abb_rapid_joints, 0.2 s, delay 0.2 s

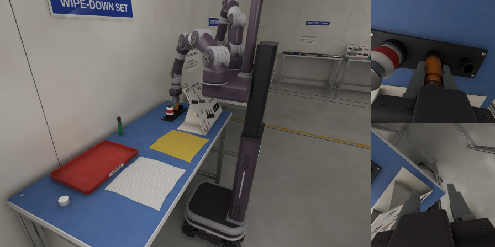R joints 55 4 35 117 0 25 -19, 221 -422 270, 0 0 -100, -59 -81 0, 53. L joints -40 63 22 65 0 29 40, 419 -115 72, 1 -1 -100, -1 -100 1, 31. Torso joints 891. Base. Camera -212 1144 608, 36 -82 -44, -91 -41 2
T_ROB_R: MoveAbsJ [55.2,3.8,34.8,116.5,0.0,24.7,-19.1], vmax, fine, tool0;
T_ROB_R: g_MoveTo 53.0;
T_ROB_L: MoveAbsJ [-40.2,63.2,22.0,65.3,0.1,28.8,39.6], vmax, fine, tool0;
T_ROB_L: g_MoveTo 30.8;
Set_torso [890.7];
Set_base [0.0,0.0,0.0];

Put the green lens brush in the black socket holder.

T_ROB_R: MoveAbsJ [55.3,3.6,34.8,116.7,0.1,24.8,-19.2], vmax, fine, tool0;
T_ROB_L: MoveAbsJ [-40.1,61.4,22.3,66.6,0.1,29.1,39.8], vmax, fine, tool0;
T_ROB_L: g_MoveTo 53.8;
Set_base [0.1,-0.1,0.0];
